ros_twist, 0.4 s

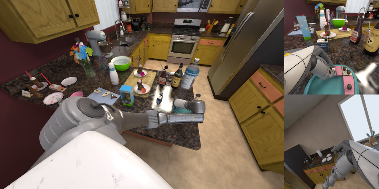R 442 -396 667, 89 20 -42, 27 -95 13, 104, tips 9 -10 133, 25 112 135, 7 113 135, -11 113 131. L 717 193 46, 52 18 -83, 35 -94 1, 1, tips 16 -37 135, 17 -61 136, 7 -47 74, -11 -44 65. Base. Head 43 45. Camera 114 53 700, 51 48 -71, 69 -73 0

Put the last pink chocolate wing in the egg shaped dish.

right_twist: {linear: {x: 0.000, y: 0.001, z: 0.000}, angular: {x: 0.00, y: 0.00, z: 0.00}}
right_gripper: {position: 0.104}
right_thumb: {thumb_x: 0.000, thumb_y: 0.000, thumb_z: 0.000}
right_index: {index_x: 0.000, index_y: 0.000, index_z: 0.000}
right_middle: {middle_x: 0.000, middle_y: 0.000, middle_z: 0.000}
right_ring: {ring_x: 0.000, ring_y: 0.000, ring_z: 0.000}
left_twist: {linear: {x: 0.005, y: 0.010, z: -0.007}, angular: {x: -0.01, y: -0.01, z: -0.12}}
left_gripper: {position: 0.000}
left_thumb: {thumb_x: 0.000, thumb_y: -0.002, thumb_z: -0.002}
left_index: {index_x: 0.000, index_y: 0.000, index_z: 0.000}
left_middle: {middle_x: 0.000, middle_y: 0.000, middle_z: 0.000}
left_ring: {ring_x: 0.000, ring_y: 0.000, ring_z: 0.000}
cmd_vel: {linear: {x: 0.000, y: 0.000}, angular: {z: 0.000}}
head: {pan: 0.00, tilt: 0.00}
